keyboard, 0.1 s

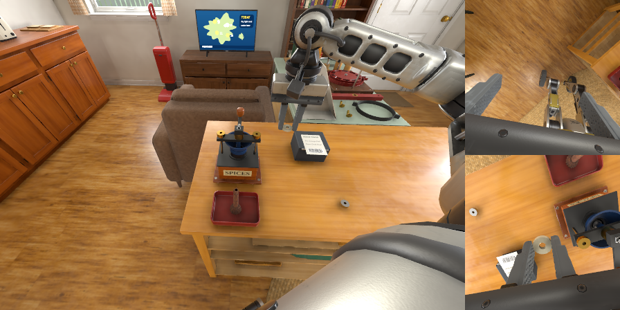R 145 278 382, 1 100 -1, -99 1 16, 25. L -426 121 127, 0 100 0, 89 0 45, 110. Base. Head -27 46. Camera 547, 0 72 70, 100 0 0

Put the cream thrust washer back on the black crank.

R> a25 w14 q1 x6
